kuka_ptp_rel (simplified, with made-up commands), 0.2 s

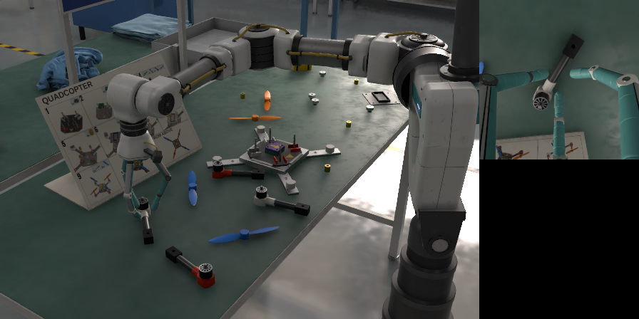R joints 94 20 -93 84 89 -86 43, 665 -31 57, 0 0 -100, 93 36 0, 36, tips 0 -25 199, 22 12 199, -21 12 199. Torso joints 294. Base. Camera 287 1059 817, 12 -87 -49, -99 -13 0

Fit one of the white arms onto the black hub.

PTP_REL {A1 -1.14, A2 -0.20, A3 -1.26, A4 -0.48, A5 -0.86, A6 1.77, A7 -0.15}
GRIP(38.8)
